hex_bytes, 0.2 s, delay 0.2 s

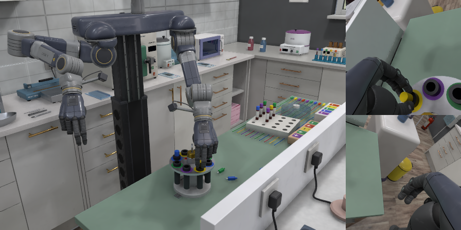R -301 431 894, 0 100 0, 23 0 -97, 45, tips 15 17 124, 24 77 125, 7 77 126, -10 40 66, -21 39 60. L 79 540 906, 0 100 0, -3 0 100, 11, tips 15 -33 125, 24 -58 125, 6 -59 126, -10 -43 56, -22 -42 51. Base. Camera 677, -1 38 93, 100 2 0

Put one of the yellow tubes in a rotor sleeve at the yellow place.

800800800800800800861800800800800800800800800800800800800800800800801803806800800800C7580083A8028027C58028007C4801800800800800800800800800800
